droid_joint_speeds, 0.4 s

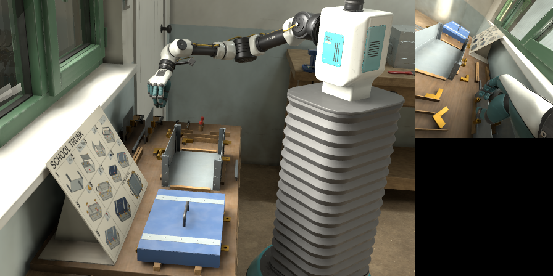R joints 11 63 85 95 -63 -43, 470 -488 161, 11 15 -98, 83 54 17, 24, tips 15 27 124, 24 66 125, 7 67 125, -9 40 66, -21 39 60. Torso joints 359. Base. Camera 1362 1082 765, -54 -75 -38, -82 57 4

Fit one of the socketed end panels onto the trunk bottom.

[-0.04, -0.02, 0.06, -0.17, 0.14, 0.38, 0.75, 0.000, 0.000, 0.000, 0.000, 0.000, 0.000, 0.000, 0.000, 0.000, 0.000, 0.000, 0.000, 0.000, 0.000, 0.000, 0.000, 0.000, 0.000, 0.000]
